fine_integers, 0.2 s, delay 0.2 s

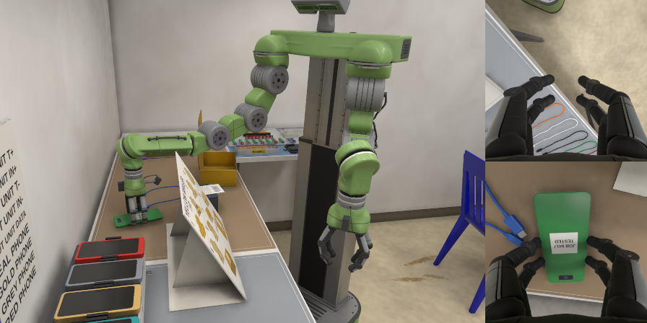R 629 -313 819, 1 0 -100, 37 93 0, 68, tips 19 -45 147, 18 40 146, -18 40 147, -18 -44 146. L 495 396 936, 0 0 -100, -32 95 0, 36, tips 18 26 146, 18 -26 147, -18 -26 146, -18 26 147. Base. Camera 1212 728 1464, -68 -64 -35, -69 72 3
62949,-31265,81941,5915,30790,20,6840,1867,-4488,14657,1842,3952,14622,-1842,3977,14659,-1842,-4449,14639,49541,39565,93590,-5137,30968,-23,3584,1803,2566,14645,1842,-2618,14713,-1842,-2630,14629,-1842,2552,14657,0,0,0

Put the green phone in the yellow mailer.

61622,-31383,88577,6579,30634,-4,5387,1867,-3199,14590,1842,1837,14236,-1842,1914,14312,-1842,-2323,14382,49543,39552,93603,-5137,30965,-6,3586,1803,2548,14610,1842,-2674,14723,-1842,-2656,14639,-1842,2567,14634,8,-3,2
